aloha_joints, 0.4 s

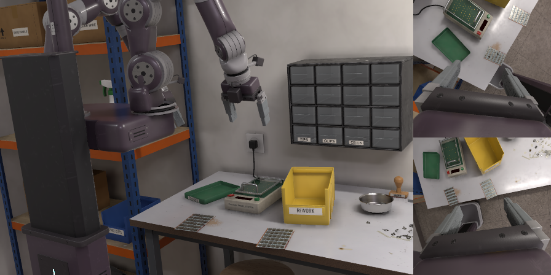R joints 70 -3 28 134 56 27 60, 224 -388 395, 39 4 -92, -2 -100 -5, 94. L joints -15 16 43 98 58 25 72, 405 16 320, 8 -39 -92, -93 -35 7, 94. Torso joints 878. Camera -977 -1079 668, 80 56 -22, 55 -83 -9
[-0.255, 0.271, 0.744, 1.704, 1.021, 0.434, 1.258, 1.00, 1.217, -0.060, 0.483, 2.336, 0.980, 0.471, 1.054, 1.00, 0.878]

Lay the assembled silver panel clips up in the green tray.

[-0.254, 0.274, 0.732, 1.714, 1.022, 0.434, 1.256, 1.00, 1.215, -0.056, 0.473, 2.342, 0.978, 0.472, 1.058, 1.00, 0.837]
